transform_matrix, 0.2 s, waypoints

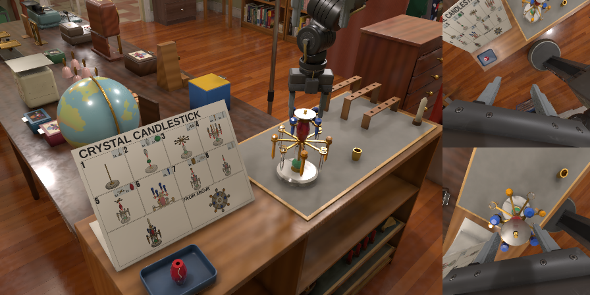R 545 11 229, 0 0 -100, -82 -58 0, 70. L 399 303 570, 0 0 -100, -82 -58 0, 62. Camera 132 850 728, 54 -63 -56, -76 -65 -1
right matrix: 0.577 -0.817 0.002 0.545 -0.817 -0.576 0.003 0.011 -0.002 -0.003 -1.000 0.229; gripper: 0.070
left matrix: 0.576 -0.818 -0.002 0.399 -0.818 -0.576 -0.004 0.303 0.002 0.004 -1.000 0.570; gripper: 0.062

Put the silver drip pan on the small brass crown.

right matrix: 0.576 -0.817 0.003 0.545 -0.817 -0.576 0.003 0.011 -0.001 -0.004 -1.000 0.230; gripper: 0.078
left matrix: 0.576 -0.817 -0.003 0.399 -0.817 -0.576 0.000 0.302 -0.001 0.002 -1.000 0.570
